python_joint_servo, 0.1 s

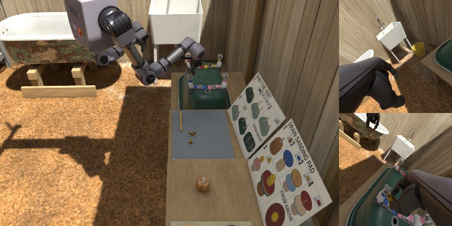R joints 18 -4 98 26 -92 -49, 525 -160 168, 0 0 -100, 57 82 0, 2, tips 15 34 124, 21 58 125, 5 45 63, -12 43 56, -28 40 51. L joints 0 -6 109 -34 -84 47, 439 323 168, 0 0 -100, -62 -79 0, 30, tips 15 -15 125, 23 -77 126, 5 -43 74, -11 -40 66, -27 -38 59. Torso joints 589. Base. Camera -488 -1484 1111, 42 68 -60, 84 -55 -3
right.servo_j([0.307, -0.068, 1.702, 0.452, -1.603, -0.851])
right.gripper.move(0.002)
right.move_thumb(0.015, 0.034, 0.124)
right.move_index(0.021, 0.058, 0.125)
right.move_middle(0.005, 0.045, 0.063)
right.move_ring(-0.012, 0.043, 0.056)
right.move_little(-0.028, 0.040, 0.051)
left.servo_j([0.004, -0.104, 1.898, -0.595, -1.460, 0.816])
left.gripper.move(0.030)
left.move_thumb(0.015, -0.015, 0.125)
left.move_index(0.023, -0.077, 0.126)
left.move_middle(0.005, -0.043, 0.074)
left.move_ring(-0.011, -0.040, 0.066)
left.move_little(-0.027, -0.038, 0.059)
torso.move(0.589)
base.move(0.000, 0.000, 0.000)

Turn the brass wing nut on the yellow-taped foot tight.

right.servo_j([0.334, -0.068, 1.661, 0.452, -1.589, -0.856])
right.gripper.move(0.000)
right.move_thumb(0.018, 0.047, 0.120)
right.move_index(0.021, 0.045, 0.120)
left.servo_j([0.006, -0.104, 1.896, -0.595, -1.460, 0.816])
left.move_ring(-0.012, -0.040, 0.065)
